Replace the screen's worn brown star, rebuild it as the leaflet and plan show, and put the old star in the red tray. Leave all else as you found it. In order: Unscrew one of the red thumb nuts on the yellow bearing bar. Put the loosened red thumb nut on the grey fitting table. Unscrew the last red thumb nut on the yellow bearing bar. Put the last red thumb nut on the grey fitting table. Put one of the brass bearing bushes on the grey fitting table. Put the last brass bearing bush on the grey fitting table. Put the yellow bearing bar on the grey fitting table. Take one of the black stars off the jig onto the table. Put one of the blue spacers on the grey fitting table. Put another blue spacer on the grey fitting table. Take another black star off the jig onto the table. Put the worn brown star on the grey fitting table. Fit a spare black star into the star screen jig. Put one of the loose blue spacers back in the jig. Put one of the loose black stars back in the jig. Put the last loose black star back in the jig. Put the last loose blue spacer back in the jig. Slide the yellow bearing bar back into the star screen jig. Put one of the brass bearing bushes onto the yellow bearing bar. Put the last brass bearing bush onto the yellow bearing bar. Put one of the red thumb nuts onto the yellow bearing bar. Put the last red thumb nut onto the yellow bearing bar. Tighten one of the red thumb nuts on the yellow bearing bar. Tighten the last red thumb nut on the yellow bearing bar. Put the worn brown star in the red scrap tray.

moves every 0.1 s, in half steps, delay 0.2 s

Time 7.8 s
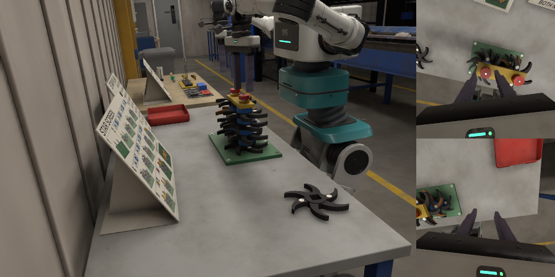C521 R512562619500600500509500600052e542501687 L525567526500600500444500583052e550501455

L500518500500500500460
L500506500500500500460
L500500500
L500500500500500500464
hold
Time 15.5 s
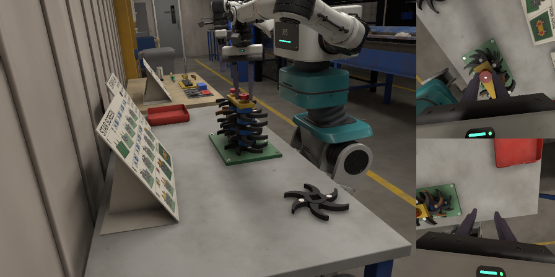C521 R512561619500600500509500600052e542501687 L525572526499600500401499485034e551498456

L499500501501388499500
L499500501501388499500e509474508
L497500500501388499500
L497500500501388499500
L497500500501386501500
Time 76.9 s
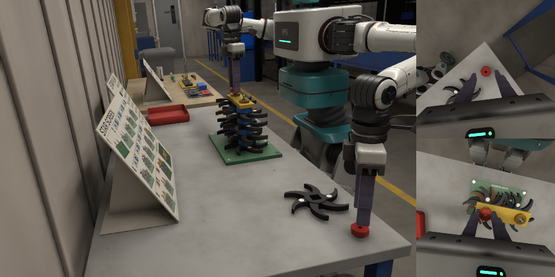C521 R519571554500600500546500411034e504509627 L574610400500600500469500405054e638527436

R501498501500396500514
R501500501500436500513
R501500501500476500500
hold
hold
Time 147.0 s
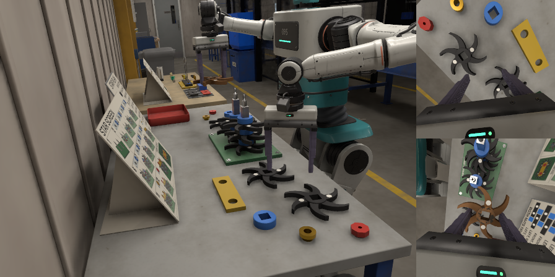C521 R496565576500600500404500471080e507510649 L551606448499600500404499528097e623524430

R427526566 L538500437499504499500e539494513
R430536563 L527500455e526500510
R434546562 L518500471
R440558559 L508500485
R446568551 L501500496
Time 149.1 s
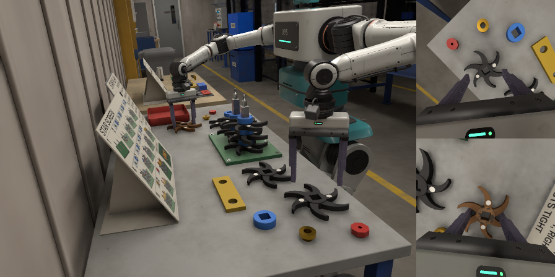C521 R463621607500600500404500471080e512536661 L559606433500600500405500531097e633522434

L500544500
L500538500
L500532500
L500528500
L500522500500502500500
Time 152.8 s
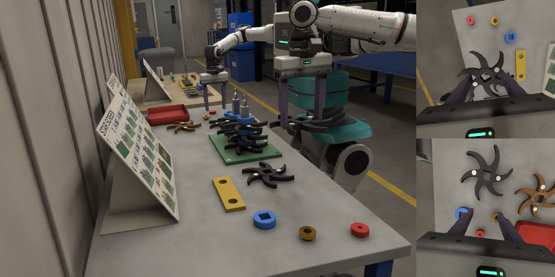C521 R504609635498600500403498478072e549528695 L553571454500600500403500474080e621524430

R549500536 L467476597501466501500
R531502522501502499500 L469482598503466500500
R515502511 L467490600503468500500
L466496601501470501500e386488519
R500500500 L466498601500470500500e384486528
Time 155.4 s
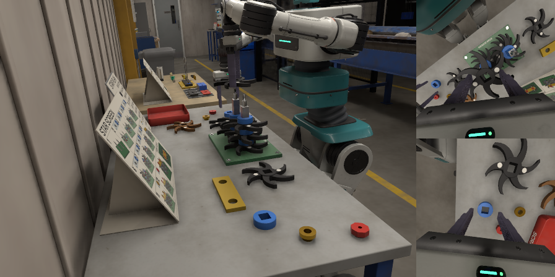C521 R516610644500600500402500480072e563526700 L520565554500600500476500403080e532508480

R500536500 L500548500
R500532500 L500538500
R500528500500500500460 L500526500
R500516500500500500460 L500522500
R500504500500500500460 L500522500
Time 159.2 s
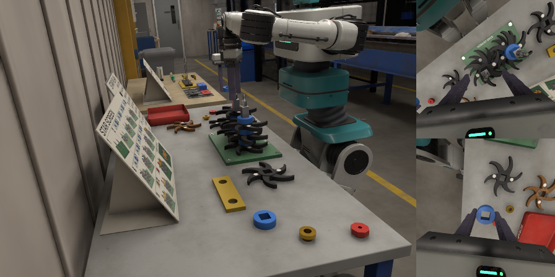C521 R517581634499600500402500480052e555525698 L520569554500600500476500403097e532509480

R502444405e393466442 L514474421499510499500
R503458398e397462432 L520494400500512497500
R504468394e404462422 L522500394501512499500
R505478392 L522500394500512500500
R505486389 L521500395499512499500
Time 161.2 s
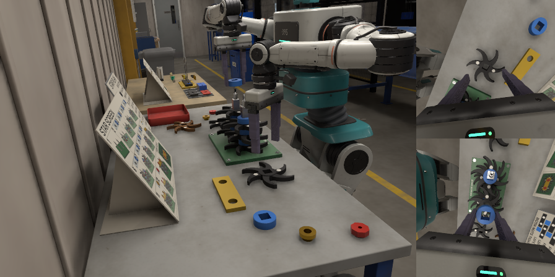C521 R520565554500600500402500480052e504505627 L535600474500600500433500425097e595530429

hold
hold
hold
hold
hold
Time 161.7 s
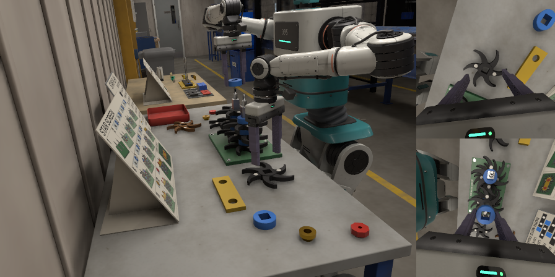C521 R520565554500600500402500480052e504505627 L535605474500600500431500427097e595530429

R500518500 L501518499500498500500
R500536500 L501536499500496500500
R500546500 L501544499
R500548500 L500544500
R500538500 L501538501
R500528500 L500532500
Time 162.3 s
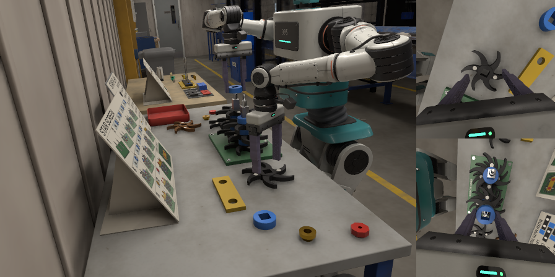C521 R520574554500600501402500480052e503510627 L536614474500600500433500426097e594533429

R500522500 L499526499500502500500
R500522500 L500522500500504500460
R500530500 L500514500500502500460
R500540500 L501504501500500500460
R500538500 L501500501500500500460
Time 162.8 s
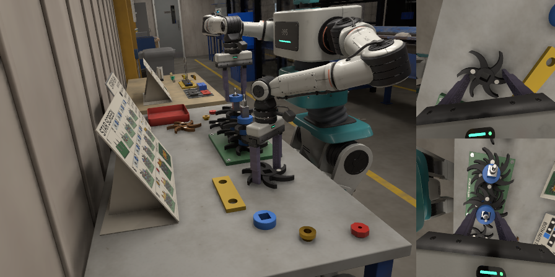C521 R520581554500600500402500480052e503514627 L536621474500600500431500427091e593535429

R500530500 L500500500500500500490
R500516500 L500500500500500500490
L500500500500500500490
R500502500
hold
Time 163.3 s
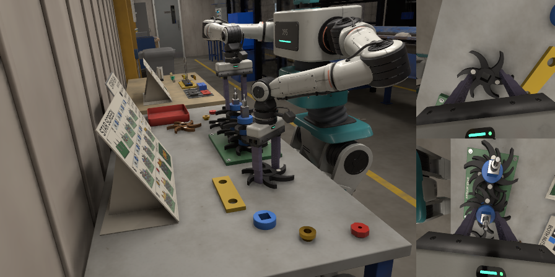C521 R520588554500600500402500480052e502517627 L536621474500600500431500427080e593535429

hold
L500498500
L500488500
L499474499
L499462499
L499456501
L501464501500500500500
L500476500
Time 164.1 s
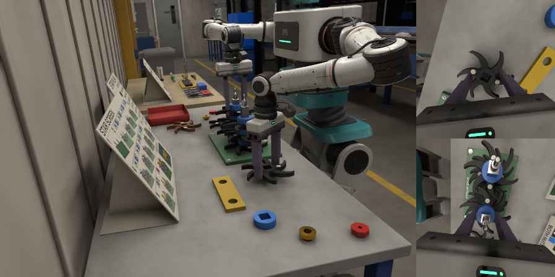C521 R520588554500600500402500480052e502517627 L536614474500600500431500427080e595533429

L500488500
hold
hold
hold
R500502500500500500519
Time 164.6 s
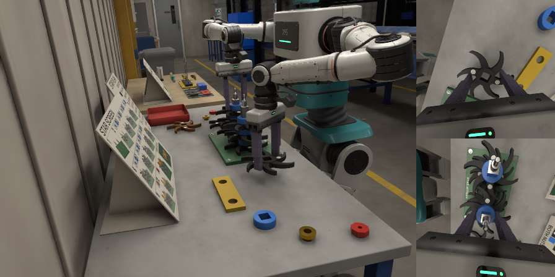C521 R520588554500600500402500480052e502517627 L536610474500600500432500427080e595532429

hold
hold
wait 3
R500488500 L500486500
R500470500 L500462500
R500448500 L499434499
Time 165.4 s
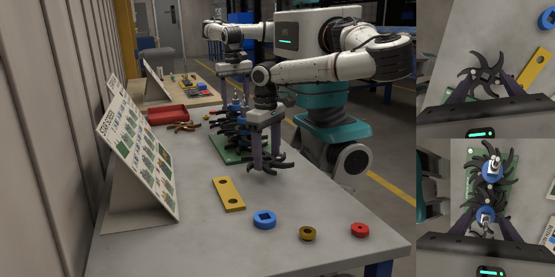C521 R520587554500600500402500480071e502517627 L536609474500600500432500427080e595532429

R500428500 L500412500
R499418501 L499398504
R500414503e504476501 L498396511e485472502
R496428526500504500526e511460526 L496400526e466470505
R488454562500510500500 L491406543
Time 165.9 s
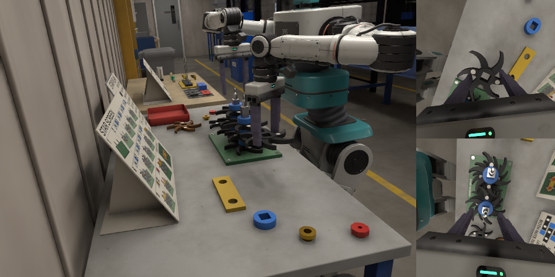C521 R520568554500600500402500480071e504509627 L536586475500600500432500427080e595526429

R481476590500514500500 L488420562
R477494603500516500500 L483438579
R476502608501516499500 L479456589
R478508609501518499500 L480474597500502500500
R480524603501520499500 L479488602e408476549
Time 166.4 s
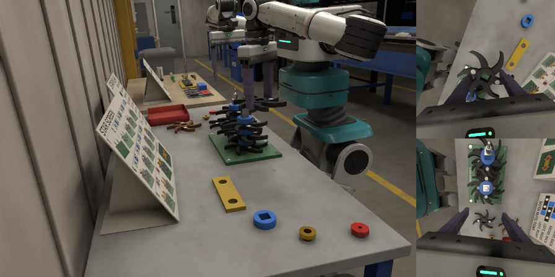C521 R515562578500600499400500492097e509507652 L532566492500600500432500427080e574519434

R480546595503522500500 L479496605e411478557
R483568579503522500500 L480498597e420478563
R488584562501522501500 L482500589
R491596546501522501500 L486500570
R493604532500520500500e524540530 L490500547
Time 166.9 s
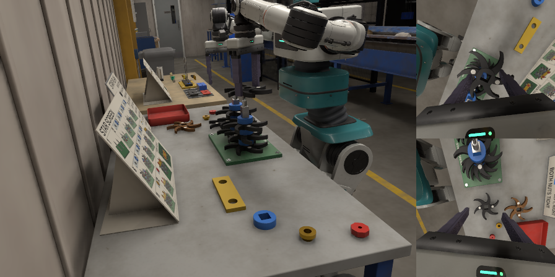C521 R510576601500600500401500513097e521518675 L527565519500600499431500428080e551513450

R497602519500518500500e515536519 L493500526
R498592511500516500500e506530508
R497574506500512500500
R499550501499508501500
R501528499500504503500
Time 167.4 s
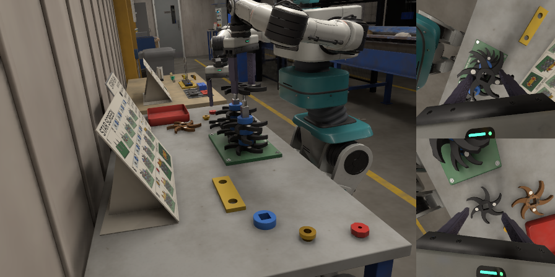C521 R509602607501600500404501528097e525527679 L525565526500600500431500428080e546513455

R500512500
R500502500500500500500
hold
L501498501
hold
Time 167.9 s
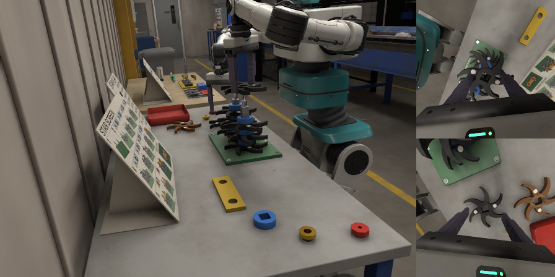C521 R509605607500600500405500530097e525529679 L525565526500600500431500428080e546513455

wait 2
R503518500500498500500 L500518500
R503536500500496500500 L500536500
R501544501 L499546499
R500544500 L500546500
R500540500 L500538500
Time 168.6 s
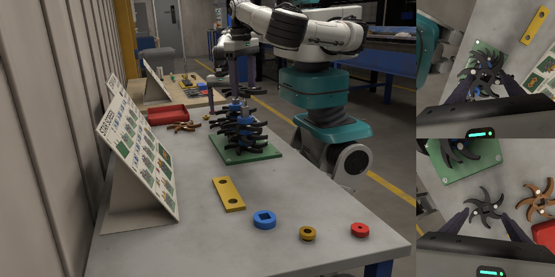C521 R509610607500600500404500528097e525531679 L525570526500600500431500428080e546516455

R500532500 L500528500
R500526500 L500522500
R500524500500502500460 L500522500
R500514500500502500460 L500530500
R500504500500502500460 L499540499
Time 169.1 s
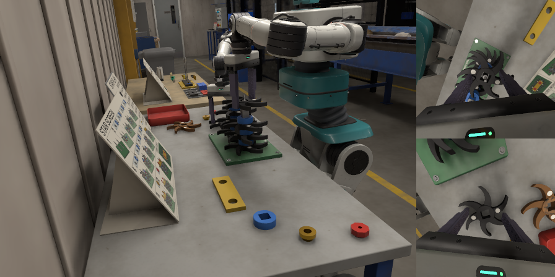C521 R509620607500600500404500529097e524535678 L525579526500600500431500428080e546520454

L499538499
L500530500
L500516500
R500500500500498500460
R500500500500500500490
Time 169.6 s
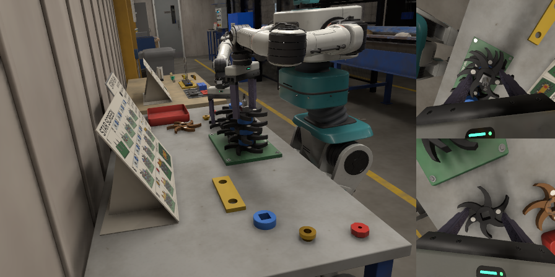C521 R509621606500600500405500530082e524535678 L525588526500600500431500428080e546525454

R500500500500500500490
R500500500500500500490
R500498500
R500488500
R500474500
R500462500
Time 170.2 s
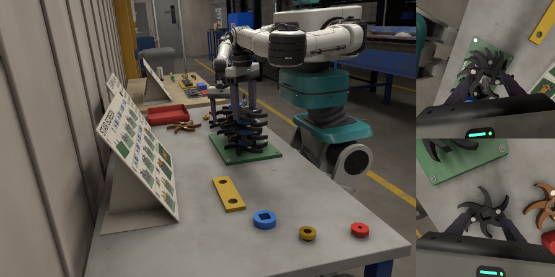C521 R509619607500600500405500530080e524535678 L525588526500600500431500428080e546525454

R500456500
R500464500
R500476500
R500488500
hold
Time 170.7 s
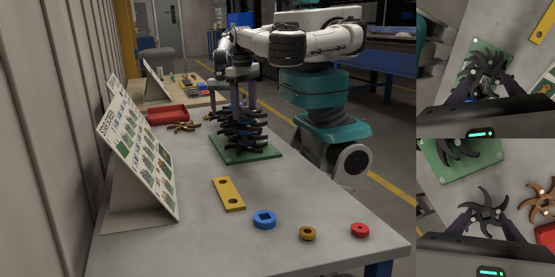C521 R509611607500600500404500530080e525532679 L525588526500600500431500428080e546525454

hold
L499502499500500500517
hold
hold
hold
hold
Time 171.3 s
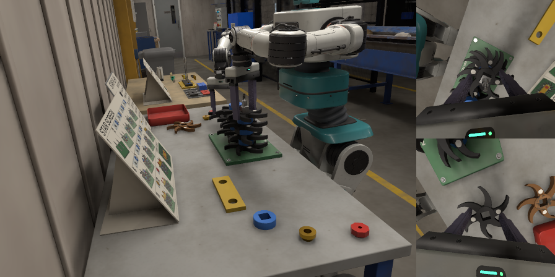C521 R509610607500600500404500530080e525531679 L525588526500600500431500428086e546525454

hold
R500494500 L501498501
R499474499e500484503 L500482500
R499448499e500472503 L500462500
R500422500500498500500 L500440500
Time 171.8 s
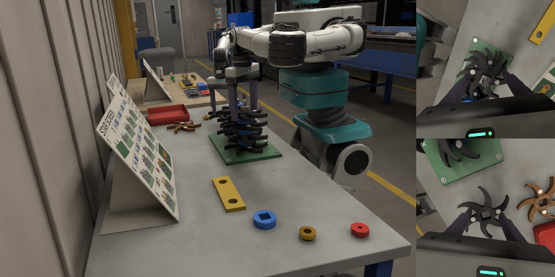C521 R509608606500600500404500530080e525530679 L525586526500600500431500428097e546524454

R501404499 L500424500
R501396493500498500500 L500416500
R503398484 L501420493500502500475
R507404466501498499500 L499440462500504500500e528466477
R510412447501496499500 L500462428500508500500e557468451
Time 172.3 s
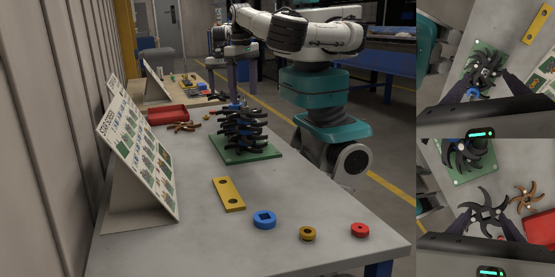C521 R509583605499600500404500528080e524521679 L525567526500600500430500428097e546514455

R513428428 L500482404500510500500e573490436
R517446416500498500500 L500496395500510500500e575510441
R519466404 L498502394499512499500e576518445
R518480398499498501500e458468400 L500502392499512499500
R521492395e465472399 L500500392499512499500
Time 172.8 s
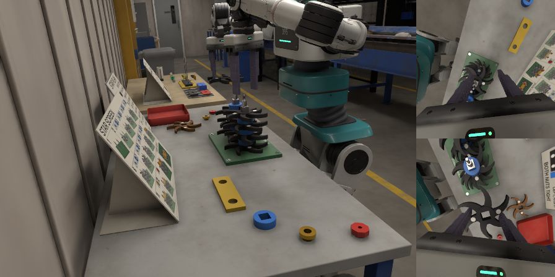C521 R513566585500600501403500526080e512510659 L525561501500600501424500435072e565513439

R520498397499498499500e473480398 L501500394499512501500
R518500408499498499500 L500500395499512501500
R515500420497498500500 L498500394497512500500
R511500443 L498502394499512499500
R506500463 L498506394499512499500
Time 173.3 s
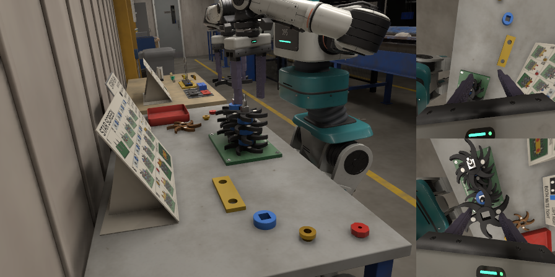C521 R519564559500600501403500524080e505504632 L525562472500600501417500444072e584518431

R503500481 L500512395497512500500
L500520395499514501500
L500528398499514501500
L499538402497514500500
L499552408497516500500
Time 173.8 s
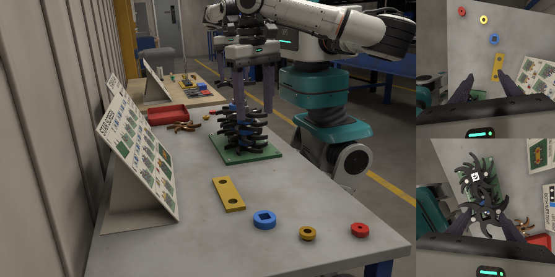C521 R520565554500600500403500524080e505504627 L525566443500600501411501454072e595522429

L498564415499516501500
L499574426499516501500
L498584439499516501500
L497594452497516500500
L497598465499516501500
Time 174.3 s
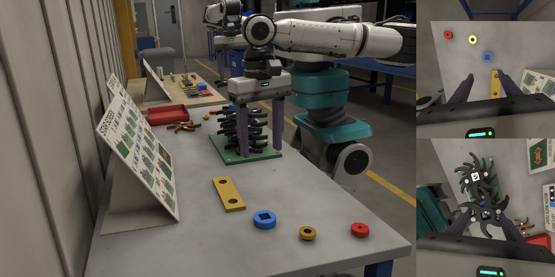C521 R520565554500600500403500524080e505504627 L525586420500600501405501469072e599526428

L497594479499514501500
L499582489499510501500
L498560496499506501500
L497538500499504501500
L499518501
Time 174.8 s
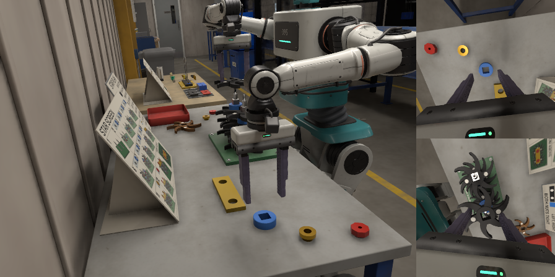C521 R520565554500600500403500524080e505504627 L525607415500600500402500479072e598530428

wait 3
L500500500
hold
hold
R500516500 L500520500
R500536500 L500538500
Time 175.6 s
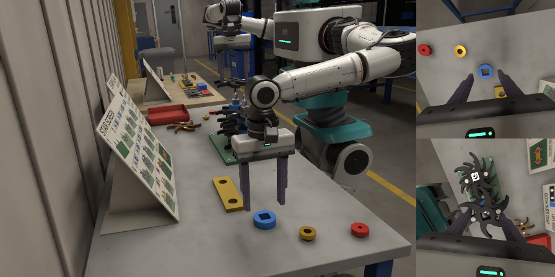C521 R520565554500600500403500524080e505504627 L524609415500600500402500480072e598530428

R500546500 L500542500
R500546500 L500536500
R500538500 L501532501
R500526500 L500528500500500500460e492498500
R500522500 L500516500500500500460e494494500
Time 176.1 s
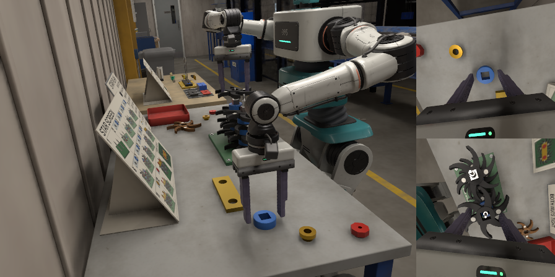C521 R520576554500600500403500524080e503510627 L525620415500600500402500480072e596533429

R500522500 L497504500500500500460
R501524501 L501500501500500500500
R500524500 L501500501500500500460
R500514500 L501500499500500500490
R500504500 L500500500500500500490
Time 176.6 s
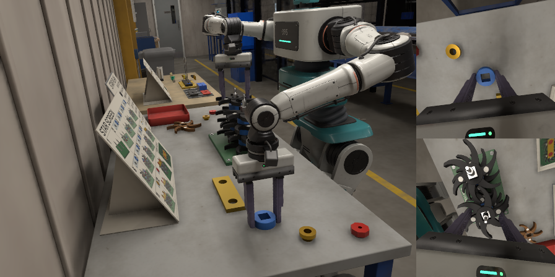C521 R519582554500600500403500524080e503513627 L525621416500600500402500480052e595532429

R500502500500498500500 L500500500500500500490
hold
hold
L500498500
L500488500
L499474499
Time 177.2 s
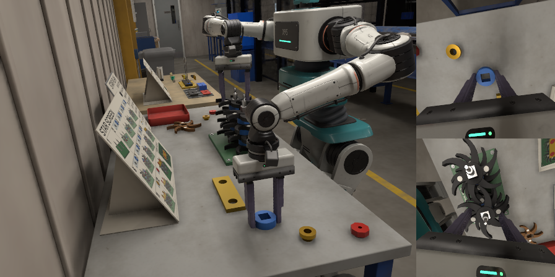C521 R520582554500600500403500523080e503513627 L525621415500600500402500480052e595532429

L499462499
L499458501
L500464500
L500476500
L500488500
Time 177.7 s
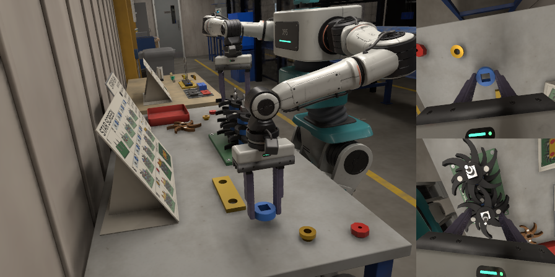C521 R520582554500600500403500523080e503513627 L524612415500600500402500480052e597530428

hold
hold
hold
R500502500500500500517
hold
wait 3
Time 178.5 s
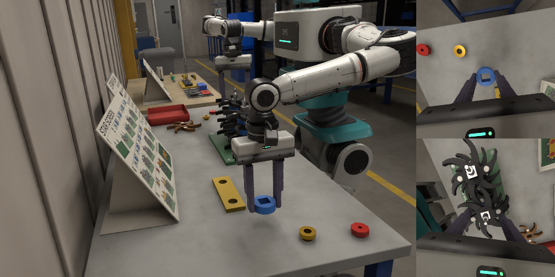C521 R520582554500600500403500523080e503513627 L525611415500600500402500480052e597530428

hold
R500490500 L500486500
R500470500 L500462503
R500448500 L500434508
R500428500 L499410516
